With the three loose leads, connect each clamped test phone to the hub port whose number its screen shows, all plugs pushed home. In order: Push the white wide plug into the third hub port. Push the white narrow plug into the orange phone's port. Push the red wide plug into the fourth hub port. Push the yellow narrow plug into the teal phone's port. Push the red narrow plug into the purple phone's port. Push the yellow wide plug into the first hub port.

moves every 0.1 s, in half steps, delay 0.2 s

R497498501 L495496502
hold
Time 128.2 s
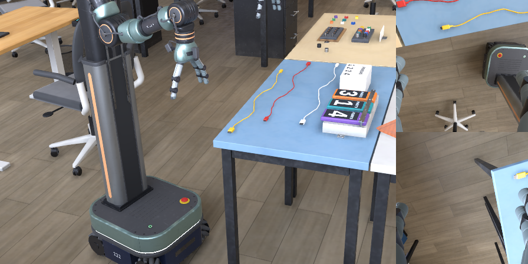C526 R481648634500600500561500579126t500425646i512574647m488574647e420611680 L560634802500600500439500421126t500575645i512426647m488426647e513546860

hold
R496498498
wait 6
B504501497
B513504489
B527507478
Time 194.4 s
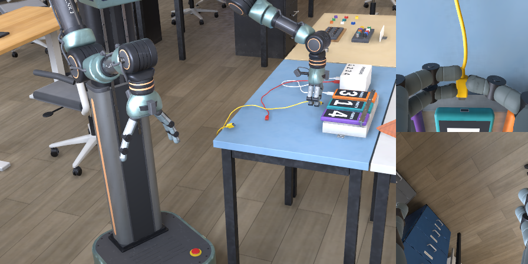C526 R460648538500600500580500560126t500425646i512574647m488574647e414611600 L593696694500600500543500590006t500513629i512492629m488489630e530604731

hold
hold
hold
hold
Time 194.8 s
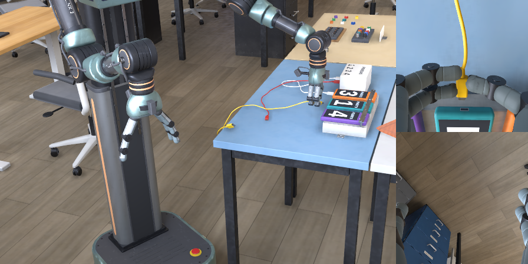C526 R460647538500600500580500560126t500425646i512574647m488574647e414611600 L593695694500600500543500590006t500513629i512492629m488489630e530604730

hold
hold
hold
L500498500
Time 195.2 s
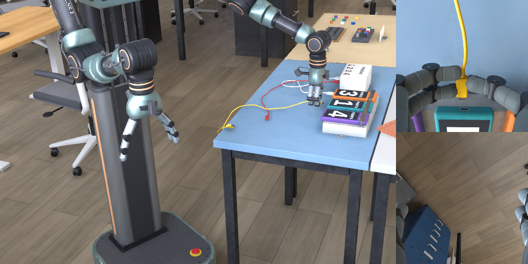C526 R460648538500600500580500560126t500425646i512574647m488574647e414611600 L593695694500600500543500590006t500513629i512492629m488489630e530604730

L504498500
L509498500
L509498500
L509498500
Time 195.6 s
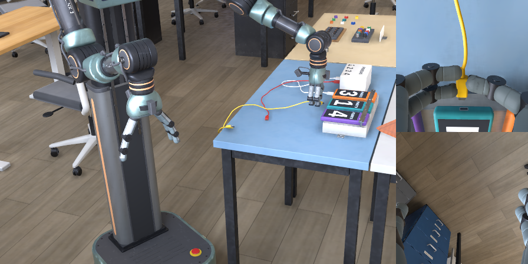C526 R460647538500600500580500560126t500425646i512574647m488574647e414611600 L594696694500600500543500590006t500513629i512492629m488489630e531604729

L508496497
L509496495
L506498496
L509496495
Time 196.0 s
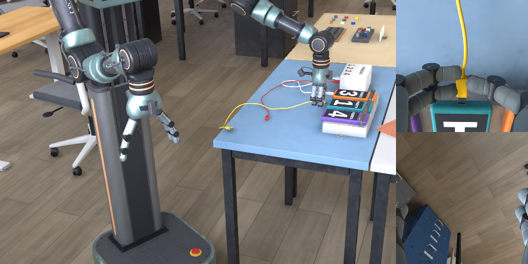C526 R460648538500600500580500560126t500425646i512574647m488574647e414611600 L596696693500600500543500590006t500513629i512492629m488489630e532603727

L509496495
L511494494
L515494492
L518494491
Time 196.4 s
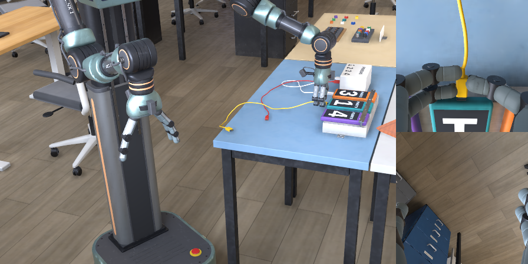C526 R459647539500600500580500560126t500425646i512574647m488574647e414611600 L597696693500600500543500590006t500513629i512492629m488489630e533604724

L520494490
L524492487
L528492487
L527494489
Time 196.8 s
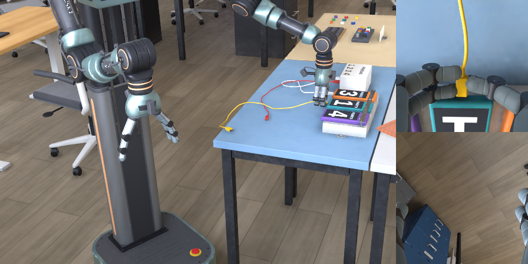C526 R459647539500600500580500560126t500425646i512574647m488574647e414611599 L598696693499600500543500590006t500513629i512492629m488488631e534603722

L502500501500500500500
L500498500499500497500
hold
hold
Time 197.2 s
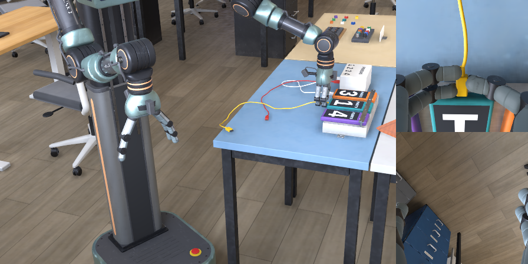C526 R459647538500600500580500560126t500425646i512574647m488574647e414611599 L599696692500600500543500590006t500513629i512492629m488489631e534603722

hold
hold
L501494498
hold
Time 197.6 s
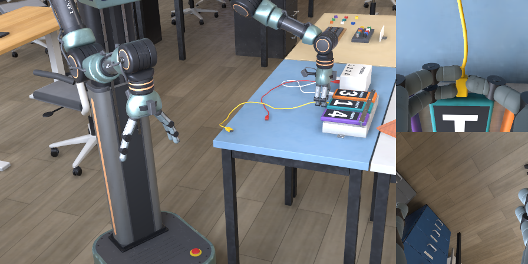C526 R459647538500600500580500560126t500425646i512574647m488574647e414611599 L599696692500600500543500590006t500513629i512492629m488489631e534603723

L500496500
hold
hold
L495496502
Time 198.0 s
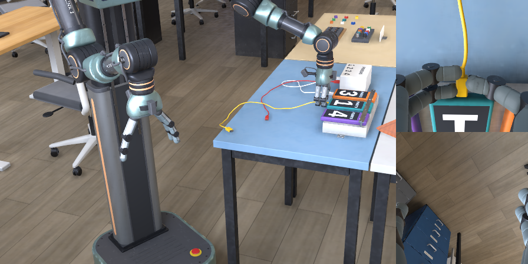C526 R460647538500600500580500560126t500425646i512574647m488574647e414611599 L599696692500600500543500590006t500513629i512492629m488489631e533603723

L492496503
hold
L492496503
hold
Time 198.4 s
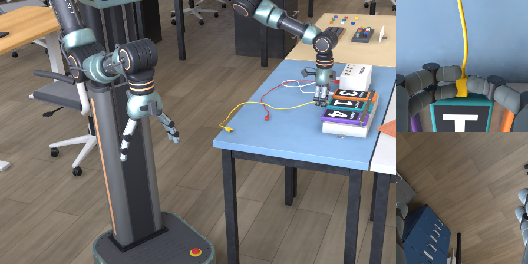C526 R460648538500600500580500560126t500425646i512574647m488574647e414611600 L599696692500600500543500590006t500513629i512492629m488489631e533603724

hold
L496496500
hold
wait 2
L495496502t500484490
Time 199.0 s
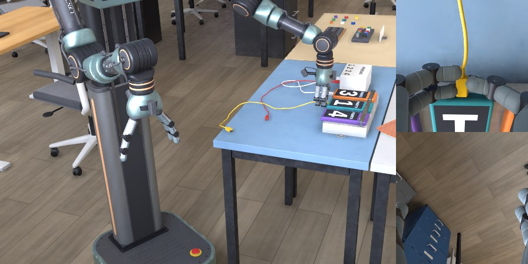C526 R460648538500600500580500560126t500425646i512574647m488574647e414612600 L599695692500600500543500590006t500513629i512492629m488489631e533603724

L492496503t500492495i500504497m500507496
L491496505t500503499i500493500m500497499
Lt500508501i500488501m500491500
Lt500509501i500487502m500491500
Lt500507501i500492501m500493500
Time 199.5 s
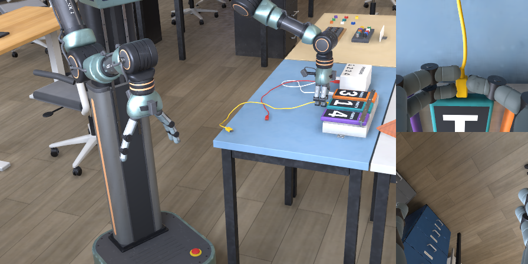C526 R460648538500600500580500560126t500425646i512574647m488574647e414611600 L598696693500600500543500590013t500516629i512487629m488485630e533603725

Lt500503500i500497500m500497500
hold
Lm500501500
Lt500499500
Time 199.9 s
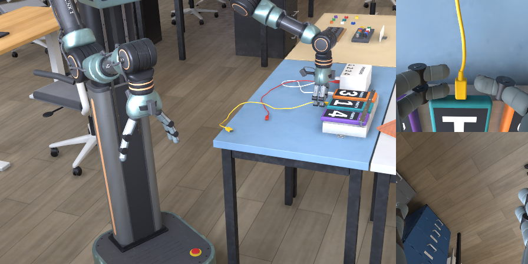C526 R460648538500600500580500560126t500425646i512574647m488574647e414611600 L598695693500600500543500590026t500522629i512479630m488479631e533603725

L495490502
L492474503
L488462507499506497500
L476458513499520497500
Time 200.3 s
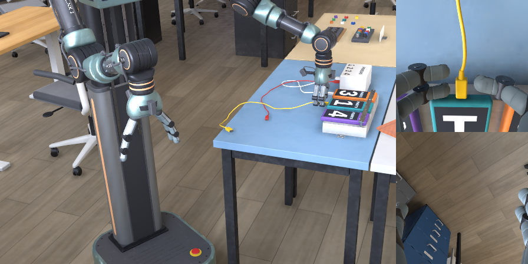C526 R460648538500600500580500560126t500425646i512574647m488574647e414611600 L597694693500600500543500590025t500521629i512479630m488480630e533603727

L460464514500532500500
L448476513499538502500
L443490509499538502500
L441496503500540500500
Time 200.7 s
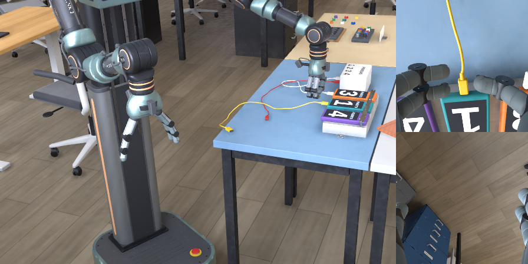C526 R460647539500600500580500560126t500425646i512574647m488574647e414611600 L591687695500600500559500581025t500521629i512479630m488480630e531598739

L444500498500540500500
L444502496500540500500
L443502495500540500500
L443504495500538500500
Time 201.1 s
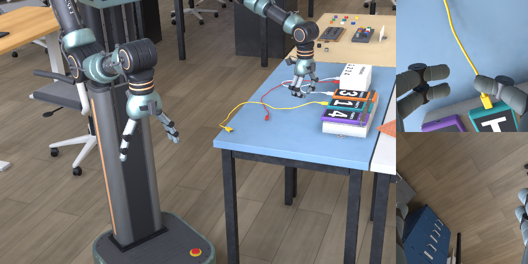C526 R460648538500600500580500560126t500425646i512574647m488574647e414611599 L579687695500600500580500560025t500521629i512479630m488480630e526597746

L442504492500538500500
L442506492499540502500
L443506493499540502500
L443506493500538500500
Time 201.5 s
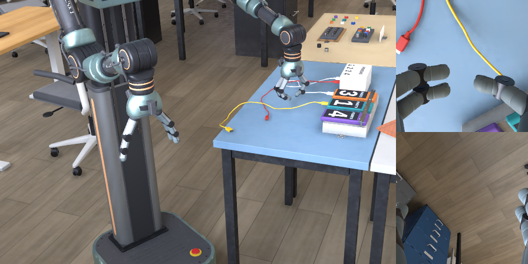C526 R460647538500600500580500560126t500425646i512574647m488574647e414611599 L568689694500600500593500536025t500521629i512479630m488480630e522597750

L444506492500538500500
L444508492500540500500
L446512492500538500500
L445516494500538500500
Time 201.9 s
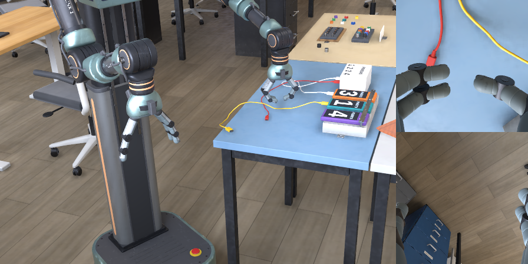C526 R460648538500600500580500560126t500425646i512574647m488574647e414611599 L557690692500600500600500509025t500521629i512479630m488480630e515600752

L450520494500538500500
L462530496500536500500
L475532497500528500500
hold
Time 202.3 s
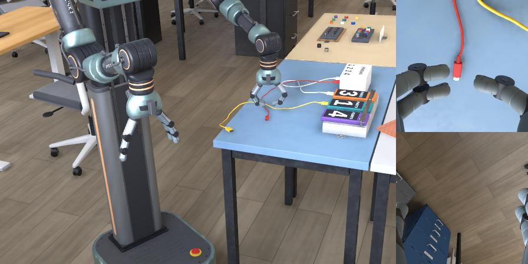C526 R460647538500600500580500560126t500425646i512574647m488574647e414611599 L547695691500600500598500482025t500521629i512479630m488480630e507604751

L496504498
hold
hold
L503518499
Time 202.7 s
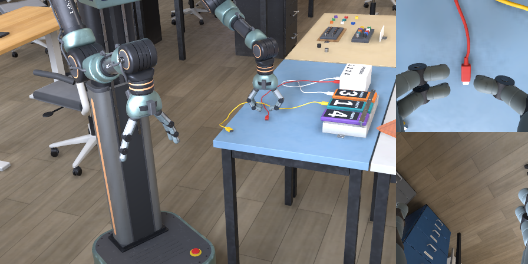C526 R460648538500600500580500560126t500425646i512574647m488574647e414611599 L546698691500600500597500476025t500521629i512479630m488480630e504606750

L508538497
L504542497
L501530498
L497516501
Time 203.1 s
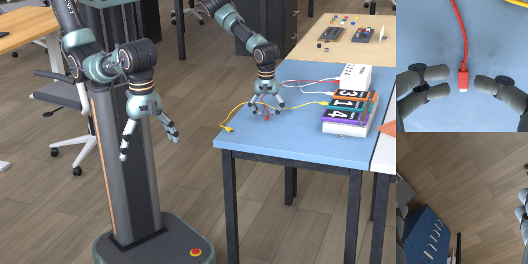C526 R460648538500600500580500560126t500425646i512574647m488574647e414611599 L547705690499600500597501476025t500521629i512479630m488480630e503609746

hold
L497500501
hold
Lt500497500i500504500m500504500
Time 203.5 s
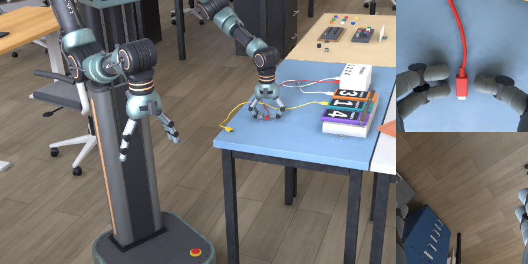C526 R460648538500600500580500560126t500425646i512574647m488574647e414611599 L547706690500600500597500476024t500521629i512479630m488480630e502610744

Lt500496500
Li500504500m500505500
Lt500497501i500504501m500504501
Lt500497501i500504501m500504501
Li500504500m500505500
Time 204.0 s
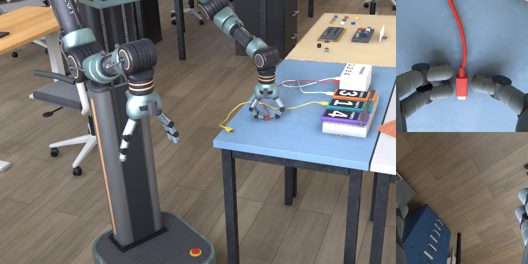C526 R460648538500600500580500560126t500425646i512574647m488574647e414611599 L547706690500600500597500476016t500517629i512483630m488485630e502610744

Lt500497500i500505500m500505500
Lt500496500i500505500m500505500
Lt500501500i500505500m500499500
Lt500498498i500502498m500503498
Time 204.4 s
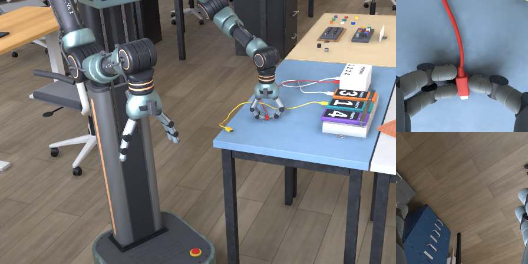C526 R460648538500600500580500560126t500425646i512574647m488574647e414611599 L547706690500600500597500476009t500515630i512488631m488489631e502610744

Lt500491494i500506495m500508495
Lt500485490i500510493m500513492
L499496502t500483490i500513493m500514492
L499482502500496500500
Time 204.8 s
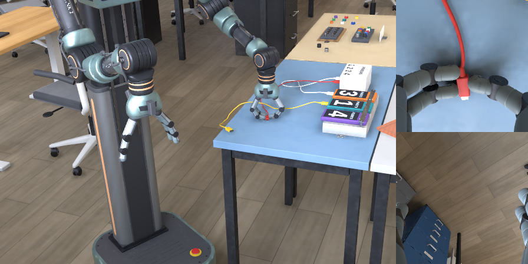C526 R460648538500600500580500560126t500425646i512574647m488574647e414611599 L547706690500600500597500476007t500514629i512490629m488490630e502610744

L499468502500490500500t500483489m500515492
L503456499500478500500
L506454496500466500500i500512493m500516491
L515456492500460500500
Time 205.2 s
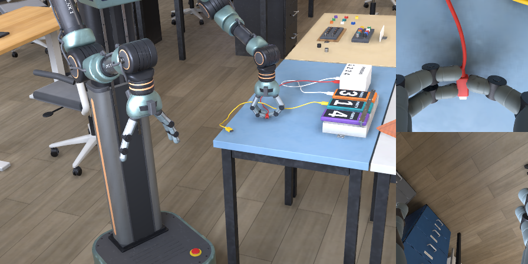C526 R460648538500600500580500560126t500425646i512574647m488574647e414611599 L547702690500600500598500481006t500513629i512492629m488489631e504608747

L523462489500460500500
L532468484500460500500
L535476481500460500500
L537484482500460500500
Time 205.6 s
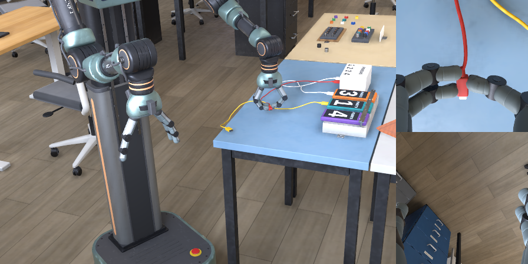C526 R460648538500600500580500560126t500425646i512574647m488574647e414611599 L551694688500600500600500509006t500513629i512492629m488489631e510605748

L540488481500460500500
L540490481500460500500
L539492478501460498500
L541496479501460498500
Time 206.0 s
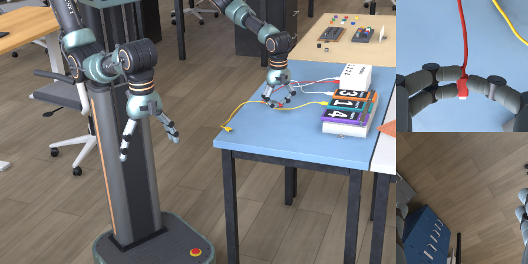C526 R460648538500600500580500560126t500425646i512574647m488574647e414611599 L559691684500600500593500536006t500513629i512492629m488489631e515606744

L541498479500460500500
L538500480500460500500
L538504480500460500500
L537510482500460500500
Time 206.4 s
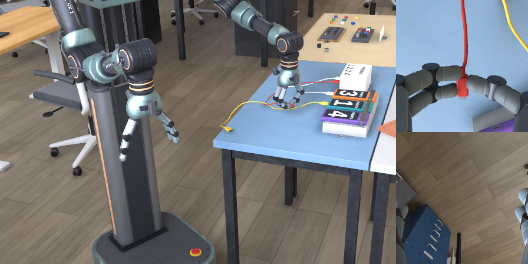C526 R460648538500600500580500560126t500425646i512574647m488574647e414611600 L568691680500600500579500561006t500513629i512492629m488489631e518608736

L536516484501460498500
L536518484501460498500
L534516483501464498500
L534508485500474500500
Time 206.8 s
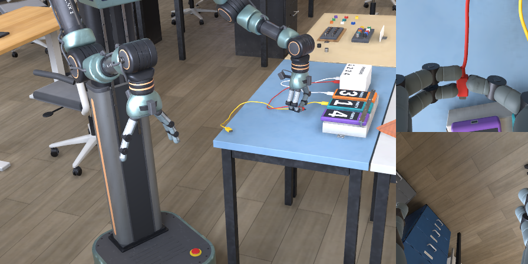C526 R460648538500600500580500560126t500425646i512574647m488574647e414611600 L576694676500600500558500582006t500513629i512492629m488489631e521611727

L531504486498484499500
L519498491
L505498498501498498500
hold
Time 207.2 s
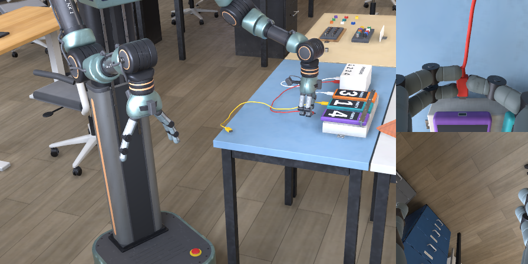C526 R460648538500600500580500560126t500425646i512574647m488574647e414611600 L583696673500600500543500590006t500513629i512492629m488489631e525611720

L497498501500500500500
hold
hold
hold
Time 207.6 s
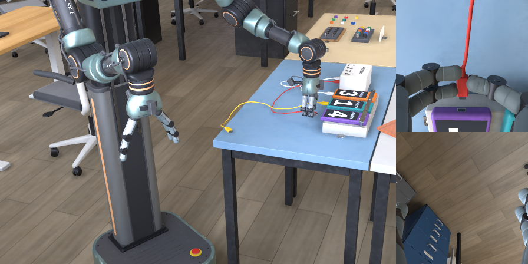C526 R460647538500600500580500560126t500425646i512574647m488574647e414611600 L584696673500600500543500590006t500513629i512492629m488489631e525611719

L497496501
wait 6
L500498500
L503496499498502499500
L508496497498504499500
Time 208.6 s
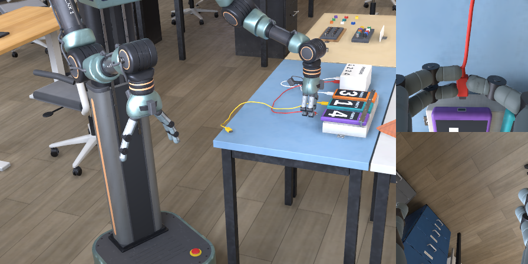C526 R460648538500600500580500560126t500425646i512574647m488574647e414611600 L584696673500600500543500590006t500513629i512492629m488489631e525611719

L511496496498504499500
L509496495
L509496495
L508498497
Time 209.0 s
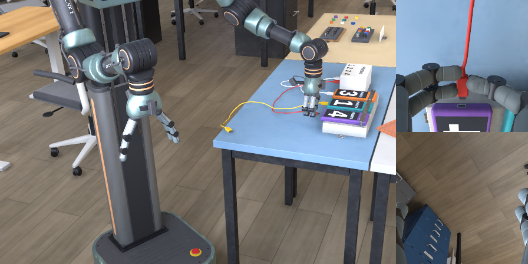C526 R460648538500600500580500560126t500425646i512574647m488574647e414611600 L586696672500600499545501589006t500513629i512492629m488489631e526610718

L508498497
L509496495
L510496494
L511494494
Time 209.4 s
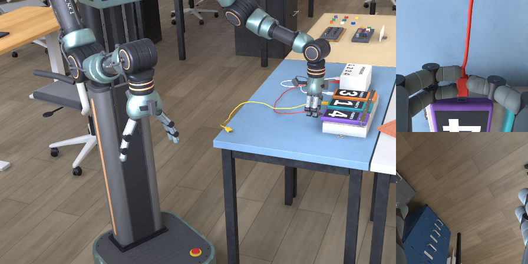C526 R460648538500600500580500560126t500425646i512574647m488574647e414611600 L588696671500600499545501589006t500513629i512492629m488489631e527610716

L515494492
L519494491
L522494491
L525494490
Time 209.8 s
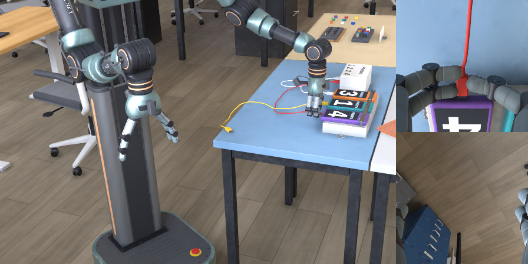C526 R459647539500600500580500560126t500425646i512574647m488574647e414611599 L588695671499600499545501589006t500513629i512492629m488489631e528609714

L527492489
L527492489
L502500501500500500500
hold
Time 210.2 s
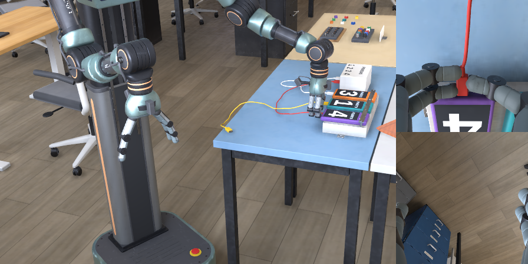C526 R459647538500600500580500560126t500425646i512574647m488574647e414611599 L589696670499600500545501589006t500513629i512492629m488489631e529609712

hold
hold
hold
hold
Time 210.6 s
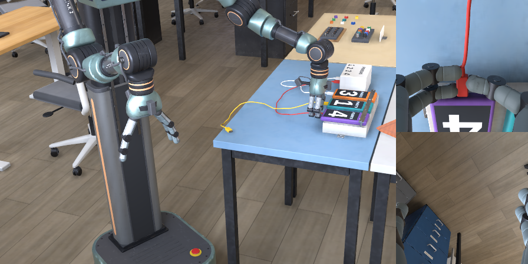C526 R460648538500600500580500560126t500425646i512574647m488574647e414611599 L589696671499600500545501589006t500513629i512492629m488489631e529609713

L503500499
L502500501
hold
hold
L496500503
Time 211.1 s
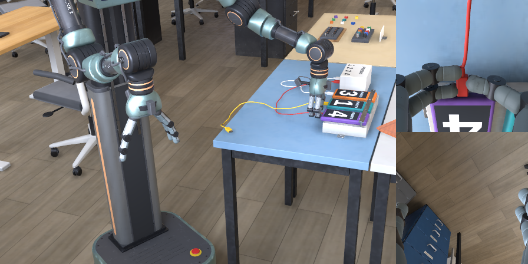C526 R460648538500600500580500560126t500425646i512574647m488574647e414611599 L589696671499600500545501589006t500513629i512492629m488489631e528609713

L494500504
L491500505
hold
hold
hold
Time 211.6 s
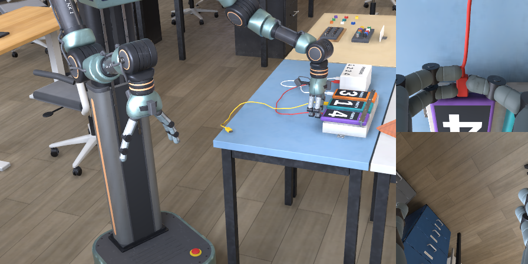C526 R460648538500600500580500560126t500425646i512574647m488574647e414611600 L589696671499600499545501589006t500513629i512492629m488489631e528609714

L497496501500500500500
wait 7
Li500512493
L494498504t500490493i500505496m500509494
L491500505t500501498i500494500m500497498
Lt500510501i500487501m500490499
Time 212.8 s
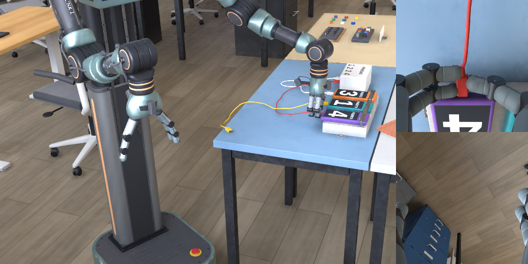C526 R460648538500600500580500560126t500425646i512574647m488574647e414611600 L589696671499600499545501589006t500513629i512492629m488489631e528609714

Lt500511501i500486502m500489500
Lt500509501i500490501m500490501
L498496499500500500500t500503500i500496500m500496500
Lm500499500
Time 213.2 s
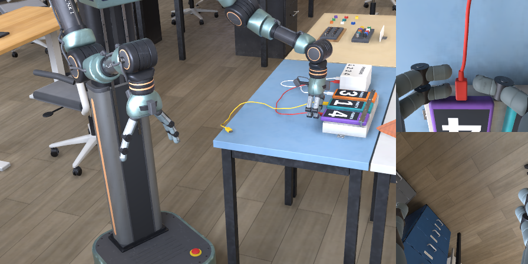C526 R460647538500600500580500560126t500425646i512574647m488574647e414611600 L588696671499600499545501589027t500523630i512479631m488479630e528610715

hold
hold
hold
hold
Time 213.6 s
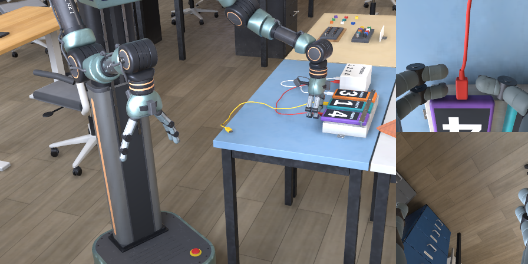C526 R460648538500600500580500560126t500425646i512574647m488574647e414611600 L589696671499600500545501589029t500523629i512478630m488478630e528610714

L496494503
L494478504
L486462507500502500500
L465456514500510500500
L438462519500518500500
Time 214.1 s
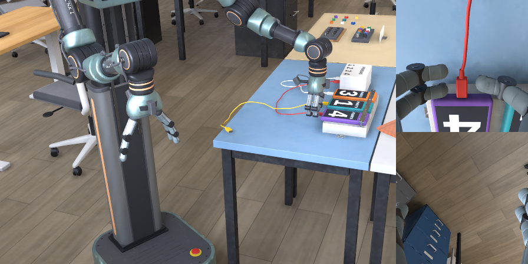C526 R460648538500600500580500560126t500425646i512574647m488574647e414611600 L587692671499600499546501589029t500523629i512478630m488478630e527609718

L406476516500524500500
L391490506500526500500
L381502499500526500500
L385504497500524500500
